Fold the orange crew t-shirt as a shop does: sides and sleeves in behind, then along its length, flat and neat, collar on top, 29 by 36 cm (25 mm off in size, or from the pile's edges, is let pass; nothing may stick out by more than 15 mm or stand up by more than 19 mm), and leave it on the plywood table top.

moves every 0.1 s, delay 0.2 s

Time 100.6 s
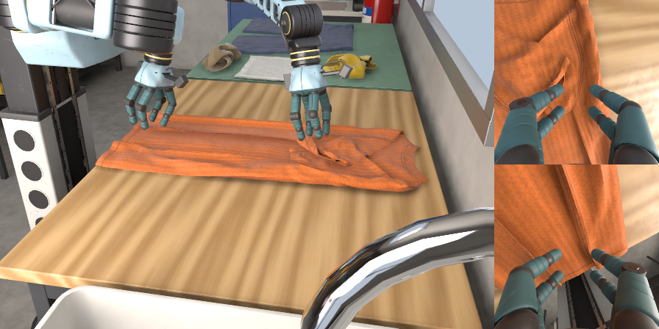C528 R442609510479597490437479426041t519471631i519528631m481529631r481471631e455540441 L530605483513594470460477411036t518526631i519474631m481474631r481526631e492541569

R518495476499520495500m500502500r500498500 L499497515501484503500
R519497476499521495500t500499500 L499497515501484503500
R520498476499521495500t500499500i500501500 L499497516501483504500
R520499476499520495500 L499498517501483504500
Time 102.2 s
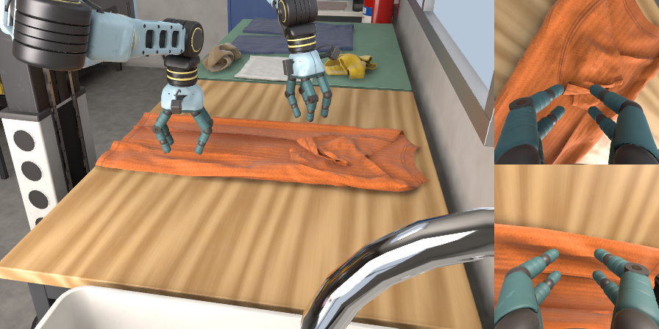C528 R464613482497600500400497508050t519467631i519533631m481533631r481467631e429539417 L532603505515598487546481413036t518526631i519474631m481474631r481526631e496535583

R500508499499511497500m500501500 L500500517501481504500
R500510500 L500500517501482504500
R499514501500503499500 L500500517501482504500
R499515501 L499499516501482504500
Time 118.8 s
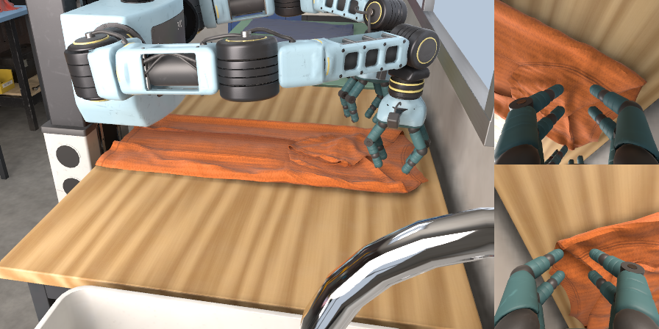C528 R567611459500600500411500547035t519474631i519526631m481525631r481474631e495556432 L564608508487599491597515521036t518526631i519474631m481474631r481526631e525553575

L528507505503505494500
L523507504503505495500
L518507503503505495500
L513507502503504495500
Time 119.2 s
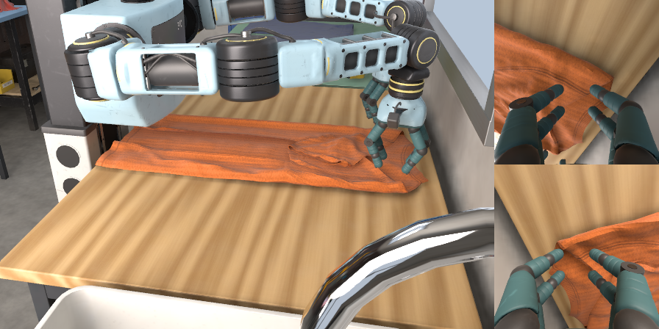C528 R567611459500600500411500547035t519474631i519526631m481525631r481474631e495556432 L578610511493600495599508515036t518526631i519474631m481474631r481526631e525555565

L509507502502504495500
L505506501502503496500
L502505501502503497500
hold
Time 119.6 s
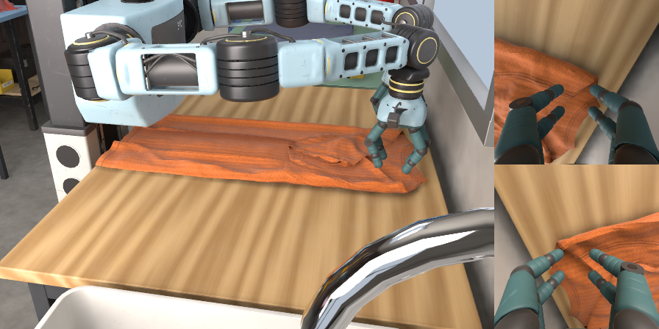C528 R567611459500600500411500547035t519474631i519526631m481525631r481474631e495556432 L583612511497600498599503510036t518526631i519474631m481474631r481526631e525556562

hold
hold
hold
hold
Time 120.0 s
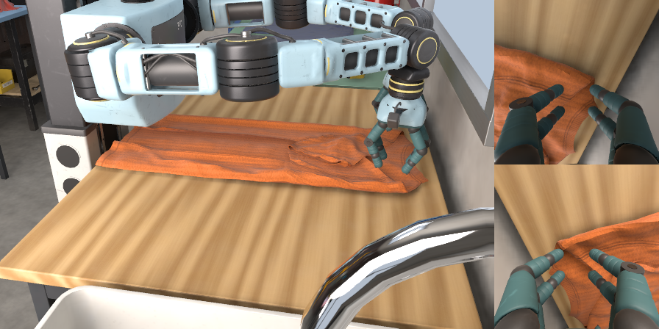C528 R567611459500600500411500547035t519474631i519526631m481525631r481474631e495556432 L584614511500600500600500508036t518526631i519474631m481474631r481526631e525557561

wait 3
R502500500500501500500 L498500501
R505501500500502500500 L499501501
R508503501500502500500 L501503501500499500500
R509504501500503499500 L502504501
R509506500500503499500 L502505501500498499500
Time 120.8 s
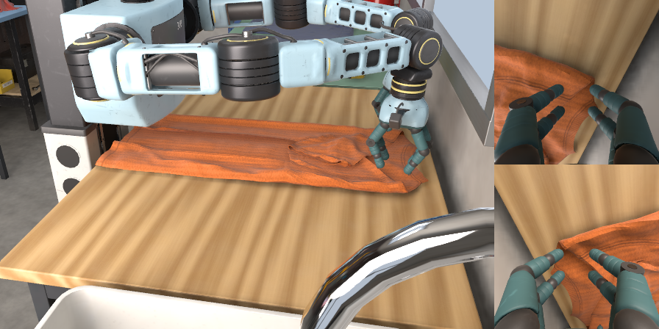C528 R568612459499600500412499548035t519474631i519526631m481525631r481474631e496557434 L584614511500600500600500508036t518526631i519474631m481474631r481526631e525557561

R507507500500504499500 L501506501
R505509501499504500500 L501508501
R504510501499504500500 L501509501500499500500
R503511501500504500500 L500509501500498500500
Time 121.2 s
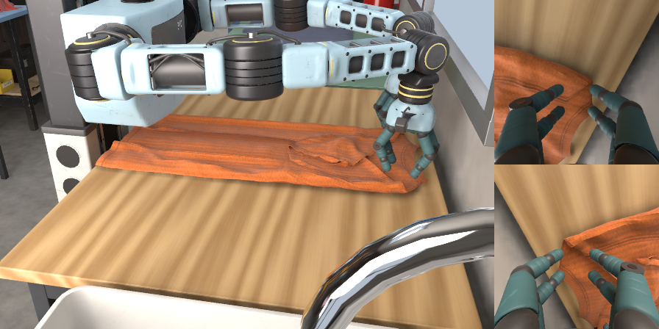C528 R572614459500600500415500552035t519474631i519526631m481525631r481474631e497558439 L585617511500600500600500510036t518526631i519474631m481474631r481526631e525558560

R502512500500504499500 L500509501
R500513500500504499500 L499509501
R499513500500503500500 L499509500500499500500
R498512500500503500500 L498508500
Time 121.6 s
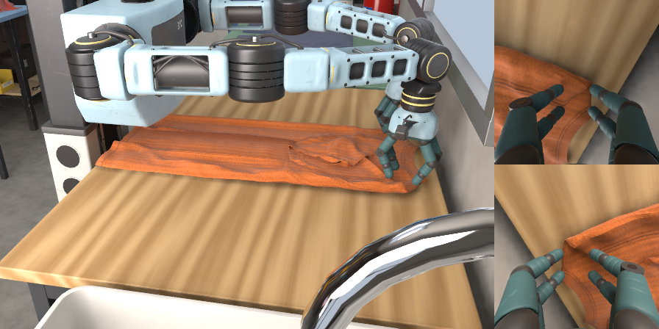C528 R573619459500600500417500556035t519474631i519526631m481525631r481474631e498561441 L586620511500600500599500511036t518526631i519474631m481474631r481526631e525560558

R498511500i500499500m500499500r500502500 L498507501500499500500t500499500i500501500m500501500r500499500
R497507501t500504499i500494499m500494499r500507498 L497504501t500495499i500508498m500507498r500492498
R497504501500501500500t500509498i500487497m500486497r500515496 L497504500t500490497i500515496m500515496r500485496
R497503501t500516495i500477492m500476491r500524491 L497504500t500483494i500525491m500525491r500475490
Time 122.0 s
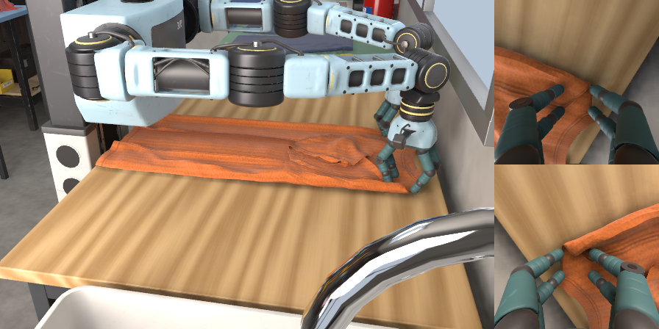C528 R573622459500600500419500558035t519474631i519525630m481525631r481474631e498562442 L586622511500600500599500512034t518526631i519475631m481475631r481526631e525561558

R498503501t500522492i500468486m500469485r500531485 L498503500t500480492i500529487m500529487r500471487
R498502501i500475489m500476489r500524489 L497501501t500485495i500522491m500522491r500479491
R497500501t500509498i500488496m500489496r500512496 Lt500492499i500511497m500510497r500490497
R495499502t500505500i500494499m500494499r500507499 L495499500t500495500i500507498m500506499r500494499
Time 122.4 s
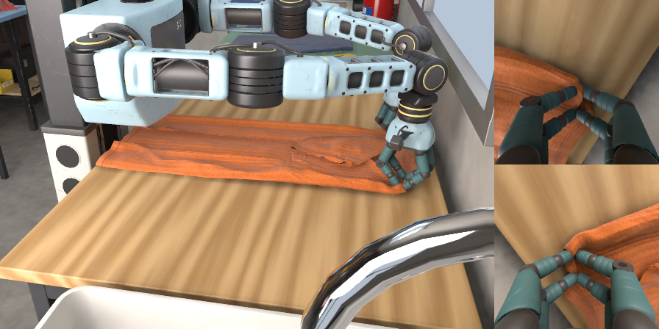C528 R573623460499600500419500559000t519490626i519505624m481505625r481494625e498563441 L585623511500600500599500512001t518511626i519494625m481494625r481505625e525561559

Rt500504500i500496500m500495499r500506499 L495500500i500507498m500506499r500495499
R496500502i500496500m500496499r500505499 L495500500t500495499i500505498m500505499r500496499
R496500502m500495499 Lt500494499i500507498m500506498r500494498
R496501502 L496500500t500493498i500509497m500508497r500492497
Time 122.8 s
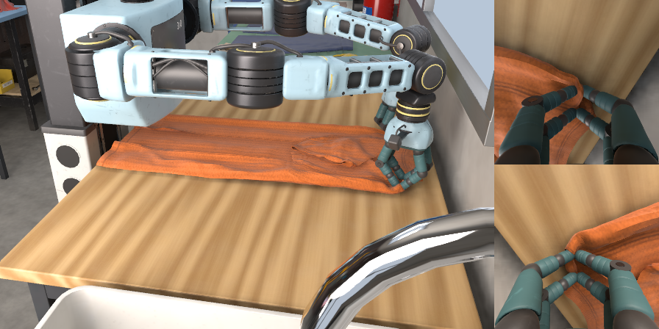C528 R572623460500600500419500559000t519490628i519505626m481506627r481494627e498562440 L584623511500600500599500512002t518511628i519494627m481494627r481506627e525561560

R496501502t500507498i500493498m500492497r500508497 L496501500t500490496i500513494m500512494r500488494
R495501502t500514494i500484491m500482490r500518490 L495501500t500483492i500522487m500521488r500479488
R495501502t500519490i500477485m500475484r500525484 L494501500t500481490i500525484m500524485r500475485
R495501503t500521488i500474482m500473481r500528481 L494501500t500479488i500528481m500526482r500473482
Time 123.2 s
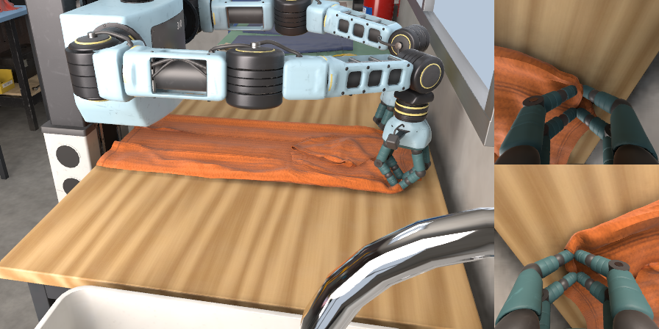C528 R571623461500600500419500559000t519490629i519505627m481505627r481494628e498562439 L583623511500600500599500512001t518511629i519494627m481495627r481506627e525561561

R495501503t500522488i500473481m500473481r500528480 L495501500t500478488i500529480m500527481r500473481
L496501500
R497501501 Lr500473481
hold
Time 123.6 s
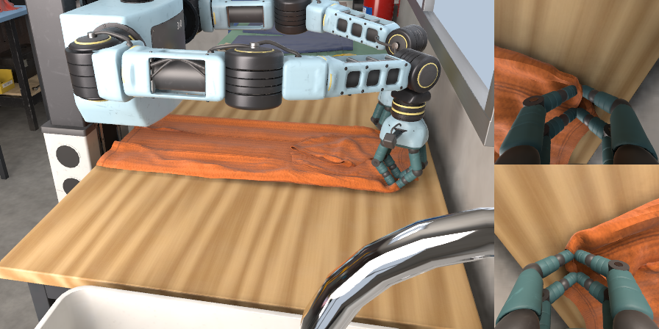C528 R570623462500600500419500559000t519490629i519505627m481505627r481495627e497562437 L582623511500600500599500512000t518510629i519494627m481495627r481505627e526560563

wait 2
R499499500500499499500 L499498500
R499496500500498499500 L499496500499501499500
R500493499500498499500 L500493500
R500490499500497499500 L500490501500502498500
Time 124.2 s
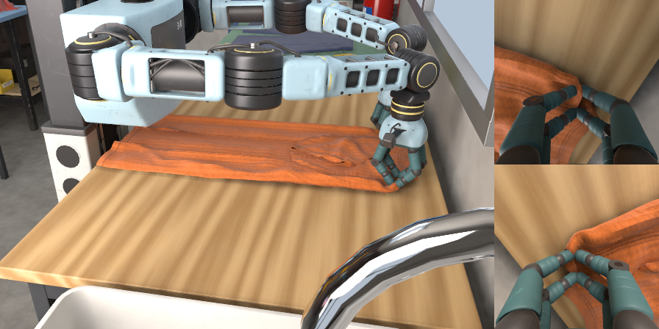C528 R570622462500600500418500558000t519490629i519505627m481505627r481495627e497562437 L582622511500600500599500512000t518510629i519494628m481495627r481505627e526560563

R500488499500497498500 L500488501500503498500
R500487499500497498500 L500487501500503498500
R500487499499497498500 L501487501500503498500
R501487499499496498500r500528480 L501487501500503499500
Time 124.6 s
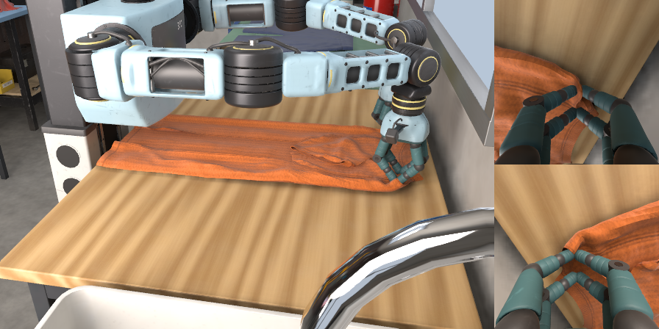C528 R570619461502600500417502555000t519490629i519505627m481505627r481495627e497560436 L582619511502600500600498509000t518510629i519494628m481495627r481505627e526558564

R501488499 L501488501499503499500
R500488499500497499500 L500489501499502498500
R500490499500497499500 L500490501500502498500
R500491499 L500491501500502499500
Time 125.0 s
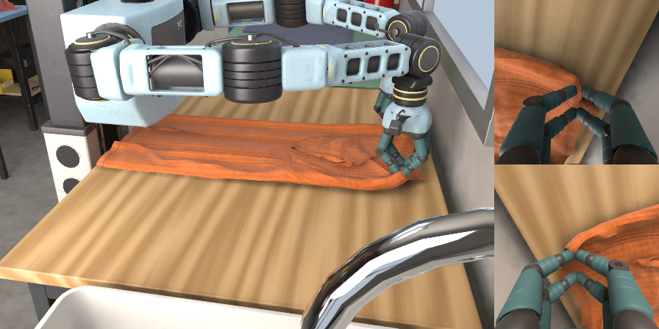C528 R571615461504600499415504552000t519490629i519505627m481505627r481495627e496558436 L583615511504600499600496506000t518510629i519494628m481495627r481505627e525556565

R499495500500498499500
R499497500 L499497500
hold
hold
